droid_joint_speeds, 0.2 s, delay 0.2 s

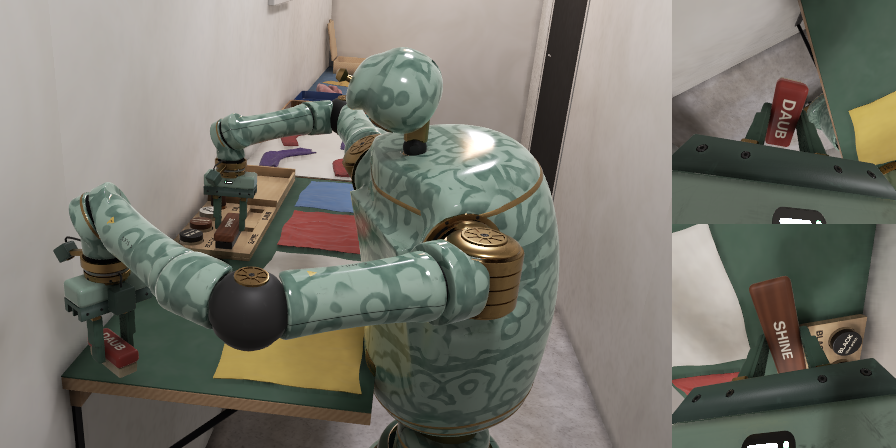R joints 70 100 -59 122 125 -102 -18, 363 -464 100, 1 1 -100, 96 -29 1, 43. L joints 103 16 -83 76 128 -118 43, 582 68 122, 0 0 -100, -83 -55 0, 35. Torso joints 223. Base. Camera 494 976 674, -24 -90 -36, -97 23 6

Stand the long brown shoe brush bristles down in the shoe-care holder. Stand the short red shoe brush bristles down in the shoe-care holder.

[-0.01, 0.21, -0.21, -0.38, -0.04, 0.26, -0.57, 0.65, -0.07, 0.24, 0.16, 0.08, 0.04, -0.20, -0.74, 0.73, 0.000, 0.000, 0.000, 0.00]
